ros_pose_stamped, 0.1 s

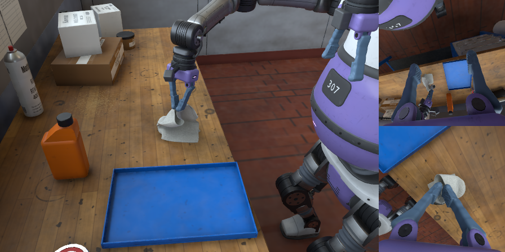R 629 -42 144, 15 14 -98, 65 -76 -1, 2. L 274 141 342, 0 0 -100, 0 100 0, 100. Camera 709 722 645, -12 -79 -60, -99 15 0
right_pose: {position: {x: 0.6291, y: -0.0421, z: 0.1440}, orientation: {x: -0.933, y: -0.345, z: -0.096, w: 0.040}}
right_gripper: {position: 0.0015}
left_pose: {position: {x: 0.2740, y: 0.1410, z: 0.3415}, orientation: {x: 0.000, y: -1.000, z: 0.001, w: 0.000}}
left_gripper: {position: 0.1000}

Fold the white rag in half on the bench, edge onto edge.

right_pose: {position: {x: 0.6256, y: -0.0544, z: 0.1734}, orientation: {x: -0.971, y: -0.225, z: -0.084, w: 0.020}}
right_gripper: {position: 0.0019}
left_pose: {position: {x: 0.2741, y: 0.1410, z: 0.3414}, orientation: {x: 0.000, y: -1.000, z: 0.001, w: 0.000}}
